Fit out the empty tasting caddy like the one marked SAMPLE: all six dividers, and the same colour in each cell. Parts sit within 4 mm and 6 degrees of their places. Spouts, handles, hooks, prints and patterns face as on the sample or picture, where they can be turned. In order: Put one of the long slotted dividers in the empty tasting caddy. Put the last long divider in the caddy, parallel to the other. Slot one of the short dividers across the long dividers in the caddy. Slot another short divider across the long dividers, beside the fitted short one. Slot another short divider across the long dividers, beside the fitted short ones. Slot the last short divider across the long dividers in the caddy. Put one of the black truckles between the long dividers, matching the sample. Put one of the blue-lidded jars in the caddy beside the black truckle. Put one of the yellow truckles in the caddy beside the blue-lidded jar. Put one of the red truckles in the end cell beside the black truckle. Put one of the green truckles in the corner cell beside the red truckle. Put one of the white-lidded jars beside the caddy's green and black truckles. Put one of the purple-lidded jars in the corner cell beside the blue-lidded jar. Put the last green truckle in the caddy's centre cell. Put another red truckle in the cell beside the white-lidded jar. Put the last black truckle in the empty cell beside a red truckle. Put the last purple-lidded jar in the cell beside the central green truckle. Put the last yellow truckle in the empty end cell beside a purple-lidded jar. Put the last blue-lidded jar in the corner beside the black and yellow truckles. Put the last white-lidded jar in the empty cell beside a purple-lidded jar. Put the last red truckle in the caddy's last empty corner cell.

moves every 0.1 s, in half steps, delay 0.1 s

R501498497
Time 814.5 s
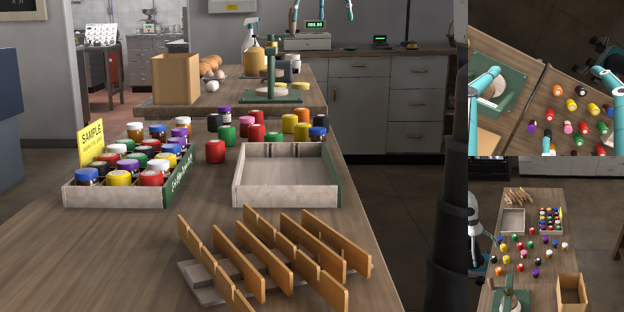C515 R569502671500600500486500401175t500404700i583548700m417548700e660444660

R499498490500502500500t500506500i495497500m505497500
R494502477500504500500t500512500i490494500m510494500
R485506448500510500500t500512500i490494500m510494500
R474514416500516500500t500511500i491495500m509495500
R464520383500522500500t500511500i490495500m510495500
R455526361500526500500t500511500i490495500m510495500
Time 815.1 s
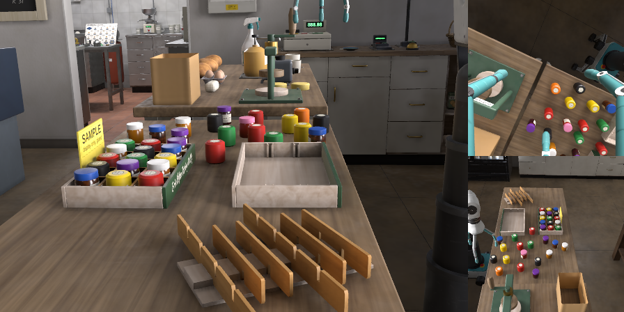C515 R567503665500600500482500402152t500418700i572541700m428541700e658444661

R450528348500530500500t500511500i491495500m509495500
R448530342500530500500t500511500i491494500m509494500
R450530340498532501500t500511500i491494500m509494500
R450530340498532501500t500511500i490494500m510494500
R451530339498532501500t500511500i490495500m510495500
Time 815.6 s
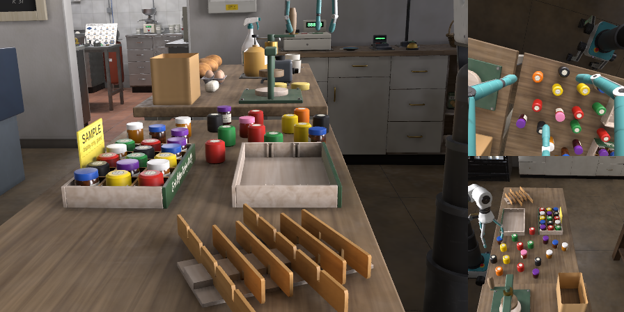C515 R557509636500600501463501407117t500436700i557533700m443532700e643450664

R450528340498532501500t500511500i490494500m510495500e362562495
R450528340500532500500t500512500i490494500m510494500e355562487
R450528340500532500500t500512500i490494500m510494500
R450530340500532500500t500512500i490494500m510494500
R451530339498532501500t500512500i490494500m510494500e347550445
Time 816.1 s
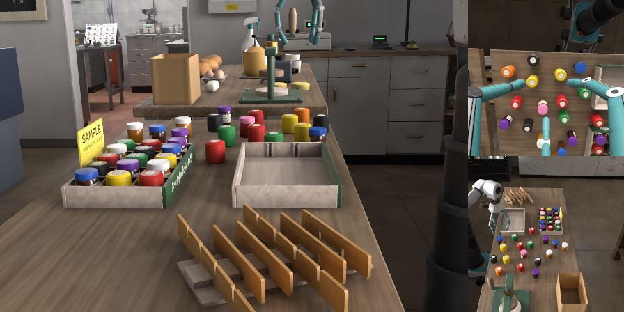C515 R547516605500600501444501417081t500454700i541524700m459524700e613464663

R451530339499532503500t500512500i489494500m511494500e353528437
R451530339499532503500t500513500i489494500m511494500e360506432
R451530339501532502500t500513500i489494500m511494500e361496422
R450530340500532500500t500512500i489494500m511493500e367490415
R450530342500532500500t500506500i491494500m510494500e373498403
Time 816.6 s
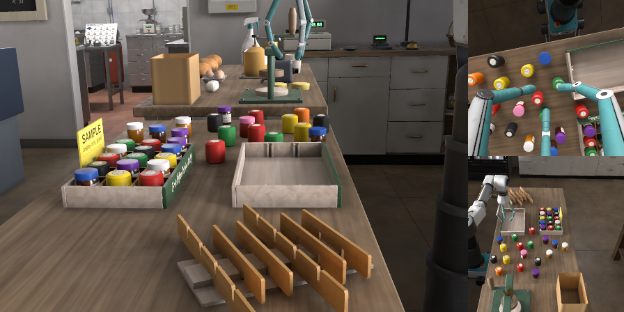C515 R536522574500600500427501431043t500475700i525515700m475515700e581470650

R450530342498532501500t500504500i495497500m505497500e385510394
R450530342499532503500t500504499i495497499m504498499
R450530342499530503500t500501500i499499500m501499500
R454528347499530503500i499500500
R457526356499528503500
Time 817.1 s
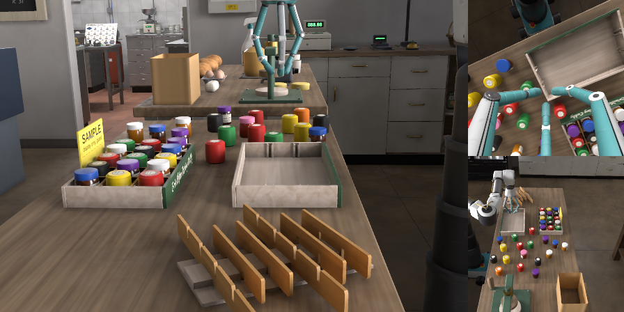C515 R525528543501600501414501449021t500484699i515509699m485509699e556471627

R465522381499524503500
R475516411499518503500
R486510444
hold
R498500488
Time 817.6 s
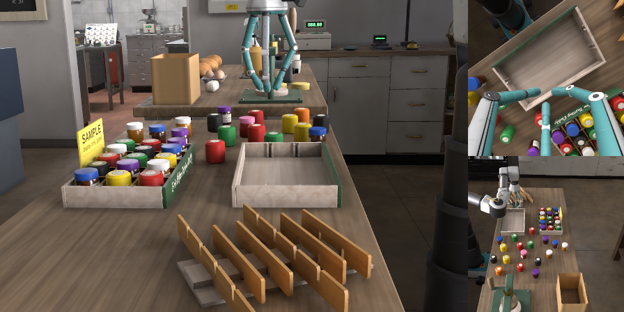C515 R518533521500600500407500462022t500482700i515509700m485509700e545475607

R501498496500500500500
hold
hold
hold
B500503500
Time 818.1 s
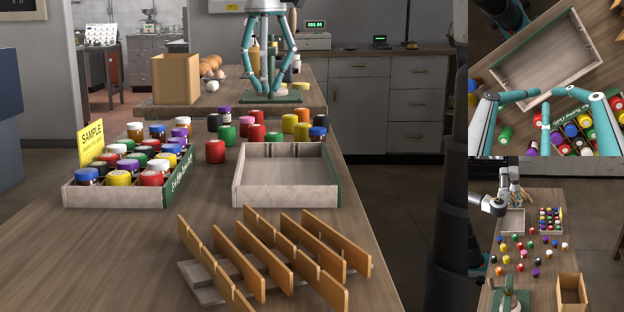C515 R518533519500600500407500463022t500482700i515509700m485509700e544475606

B499510500
B497520500
B495530499
B494539499
B493547500
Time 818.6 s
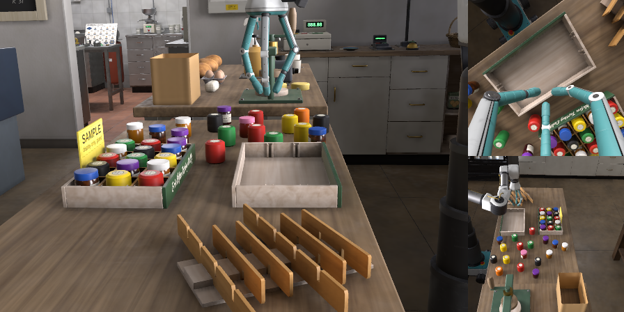C515 R518533511500600500407500463022t500482700i515509700m485509700e544475597

B492553500
B491558499
B490562499
B490566499
B490567500
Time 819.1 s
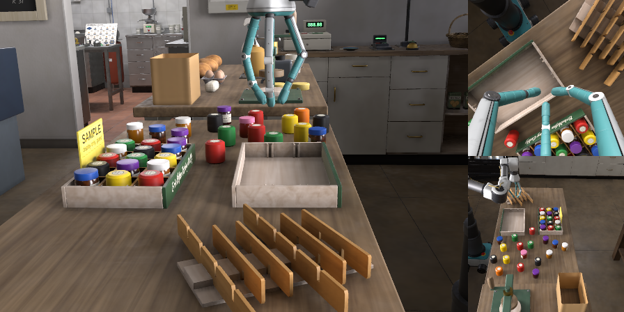C515 R518533478500600500407500463022t500482700i515509700m485509700e544475567

B490567500
B490566499
B491564499
B491559500
B492553500
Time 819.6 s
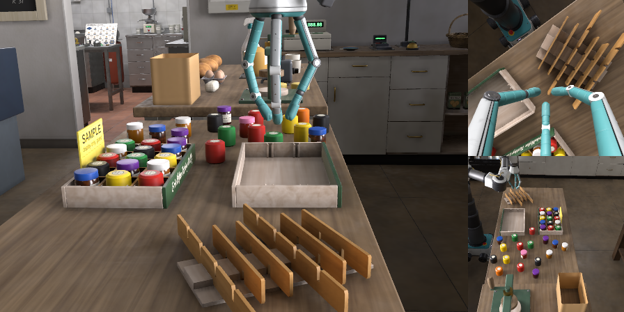C515 R518533442500600500407500463022t500482700i515509700m485509700e545475532

B493546499
B494539499
B495530500
B497521500
B498511500
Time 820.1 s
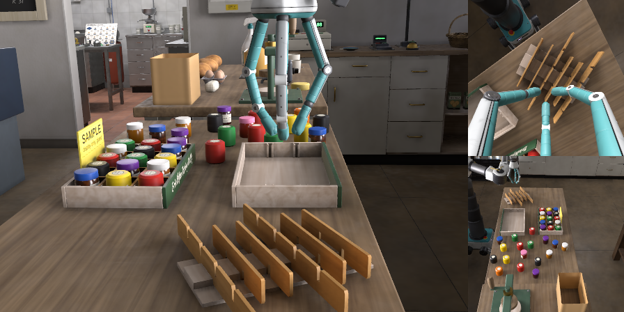C515 R519533420500600501407500463022t500482700i515509700m485509700e546475509

hold
hold
hold
hold
hold
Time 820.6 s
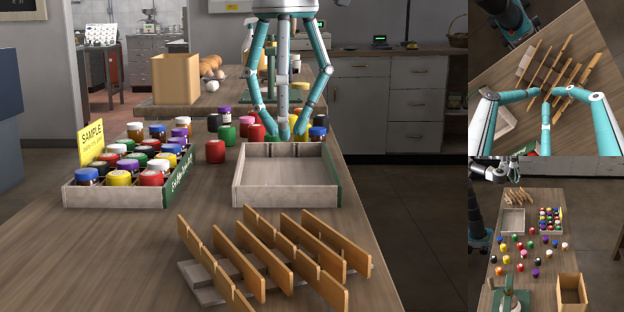C515 R519533420500600500407500464022t500482700i515509700m485509700e546475507

hold
R502510493 B500500500
R502526493
R503554495
R503578495
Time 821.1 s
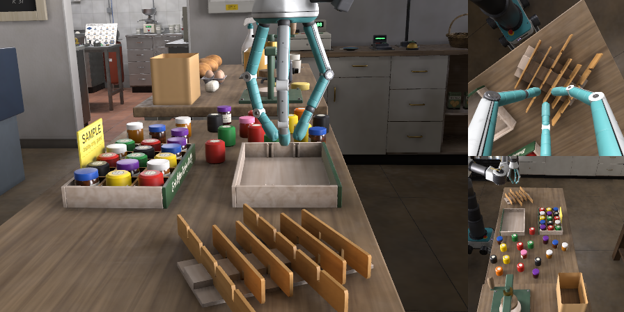C515 R519535419500600500407500463022t500482700i515509700m485509700e546476506

R502596493
R501604491
R503608491
R503604491
R502586493
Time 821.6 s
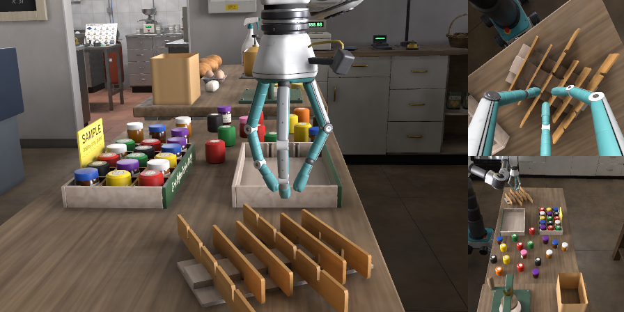C515 R519555418501600500407501464023t500482700i515509700m485509700e548485505

R503562495
R501536497
hold
R501506497
hold
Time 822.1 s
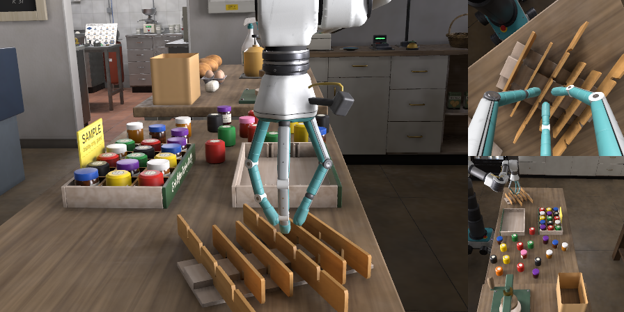C515 R519565418500600500407500463023t500482700i515509700m485509700e550492504

hold
hold
hold
hold
R503496497
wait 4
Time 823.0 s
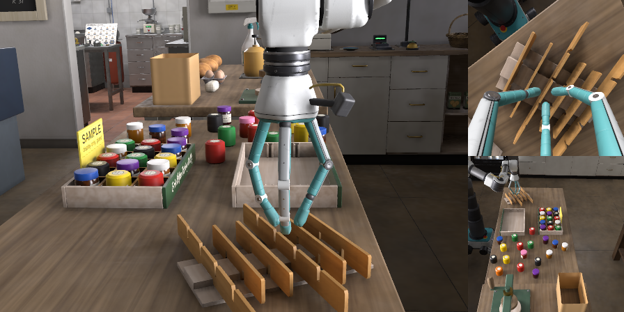C515 R519565418500600500407500463023t500482700i515509700m485509700e550492504

R499516498
R498534501501498502500
R498552501e508516499
R498554501t500503500i497498500m503498500
R499542498t500506500i496497500m505497500
R501526497500500500500i495497500m505497500
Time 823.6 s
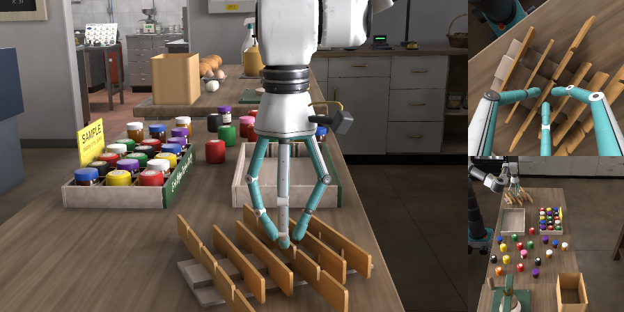C515 R518572418500600500407500463022t500483700i515509700m485508700e551494503

Rt500506500i495497500m505497500
Rt500506500i495497500m505497500
Rt500506500i495497500m505497500
Rt500500499i495497499m501500499
Ri495496499
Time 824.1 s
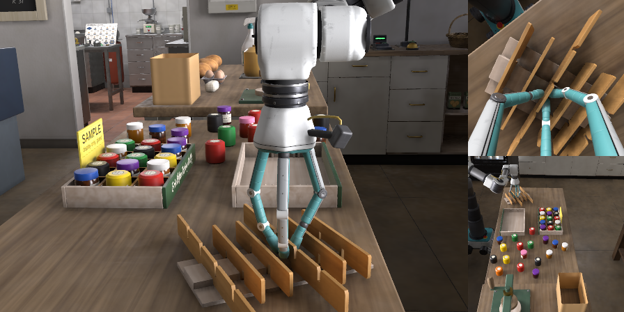C515 R518575418500600500407500463006t500490701i508505700m492505700e552495503

Rt500510496i491494496m510493495
R502496499t500526490i474484486m528483486
R502482499t500539481i459475472m543474473
R502462499t500541478i454471466m546472468
R501428502t500540479i455472467
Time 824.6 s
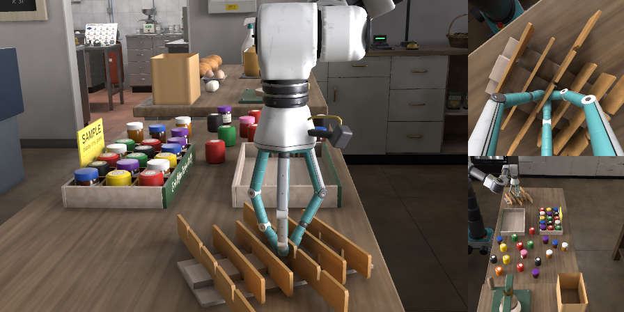C515 R519575418500600500407500463000t500493699i504504699m496504698e552495503

R504400511500502500500
R508394544500506500500
R516404581500512500500
R523434621500516500500e548460613
R528462649502520499500e570466631
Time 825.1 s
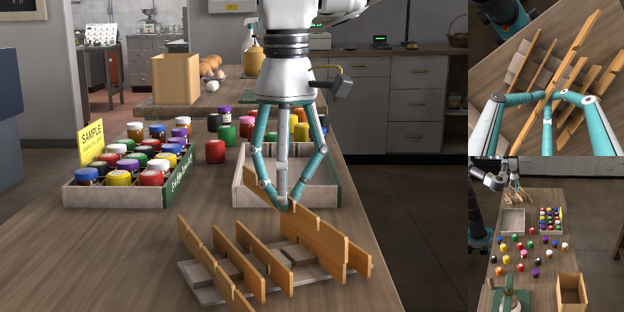C515 R519558423499600500406499465000t500494698i503505699m497505698e552488510

R529482665501522497500
R530492669501524497500
R531496671502524499500
R531500671502524499500
R531502671502522499500
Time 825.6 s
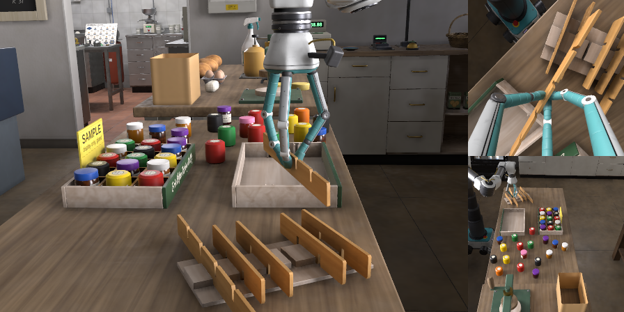C515 R524554455500600500402500480000t500494698i503505699m497505698e569483536

R531504671500522500500
R531508671502522499500e634460587
R532512668502524499500e632456575
R530518661502522499500e621458559
R527520647502520499500
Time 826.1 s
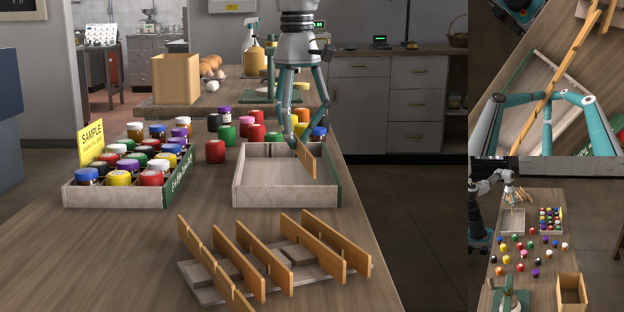C515 R530555490500600500400500495000t500494698i503505699m497505698e595476555

R521520615502516499500
R514516582
R509510546500506500500
hold
hold
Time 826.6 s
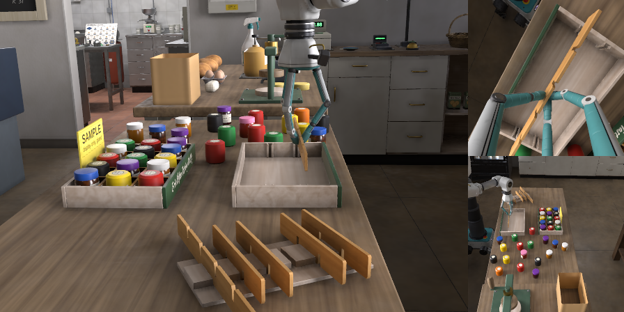C515 R534560512501600500400501505000t500494698i503505699m497505698e610471561

hold
hold
R501506497503502503500
R503512497504504507500
R503520497504504507500
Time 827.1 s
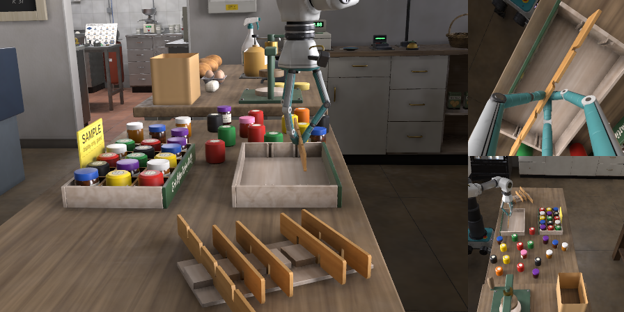C515 R534560513500600501400500506000t500494698i503505699m497505698e611471561

R503522497504502507500
R503520497
R503516497
R503514497
R503514497
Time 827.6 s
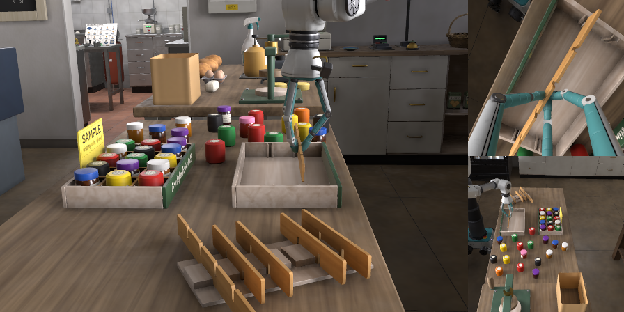C515 R534565513496600503400496508000t500494698i503505699m497505698e611473561

R503512495
R500512494
R501512496
R501514496
R501516497
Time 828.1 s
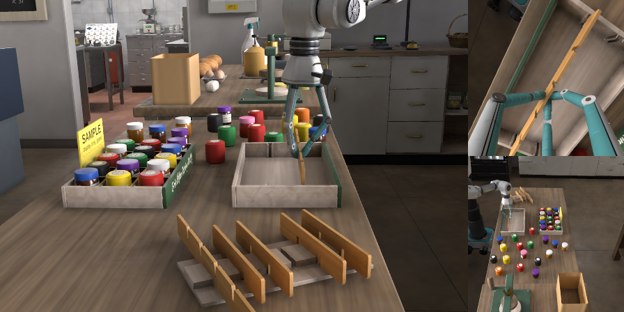C515 R534568513496600503400496507000t500494698i503505699m497505698e611474560

R502520499496500501500
R503524501
R503526501494500502500
R502524499
R502522499t500530486i465477478m535477479
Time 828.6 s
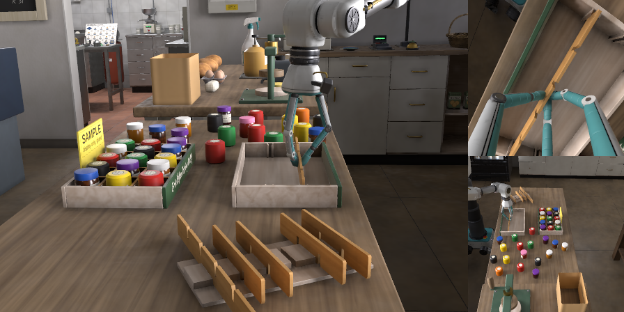C515 R534572513496600500400496508000t500494698i503505699m497505698e611475560

R501518497t500510496i487492494m513492494
R501512497t500499500i501500500m499500500
Rt500499500i501501500m499501500
Rt500499500i501501500m499501500
Rt500499500i501500500m499501500
Rt500495500i505502500m495502500
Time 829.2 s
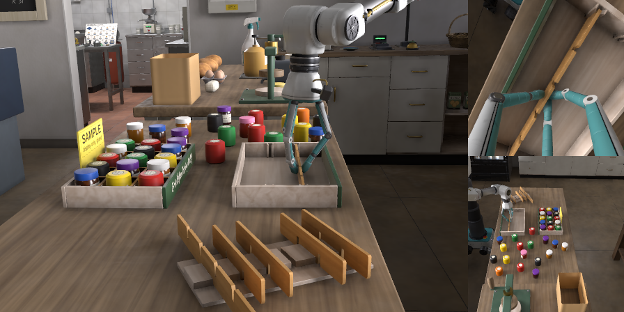C515 R534576513495600500400495508005t500491699i506507700m495507699e612476560

Rt500490500i508503499m492502500
Rt500491501i508502500m492502501
Rt500496501m494501501
hold
R499494498i501500500
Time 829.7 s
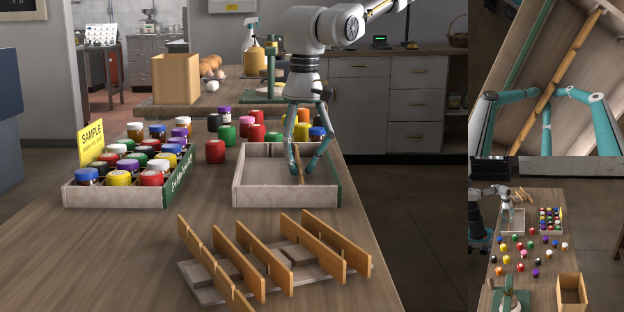C515 R534576513495600500400496508022t500481699i514509699m486509699e612476560

R497490497
R497484497
R497478499
R499468498
R501454496
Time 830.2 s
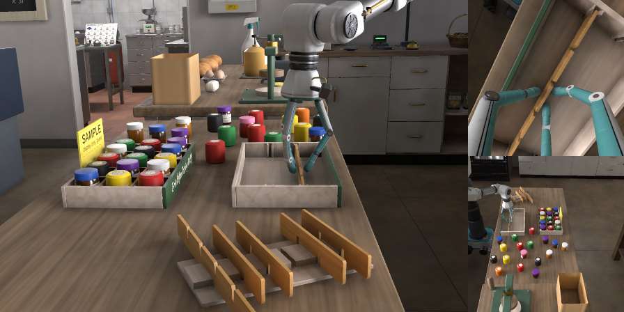C515 R533574513496600500400496508023t500482700i515509699m485509700e611476560

R497432484
R489414468499498498500e484474501
R475416430499492498500
R461432393501486497500
R448458361501482497500
